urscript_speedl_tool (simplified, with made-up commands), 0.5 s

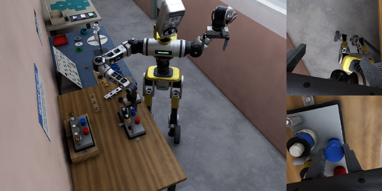R -101 1160 1041, 0 100 0, 91 0 41, 35. L 389 716 1122, 0 100 0, -99 0 14, 110. Base. Camera 2097, -2 70 72, 100 3 0

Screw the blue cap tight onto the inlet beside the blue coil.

right: speedl(in_tool([0.000, 0.000, 0.001, 0.00, 0.00, 1.93]), a=5)
right: rq_move(188)
left: speedl(in_tool([0.000, 0.000, 0.000, 0.00, 0.00, 0.00]), a=5)
left: rq_move(0)
set_base([0.000, 0.000, 0.000])
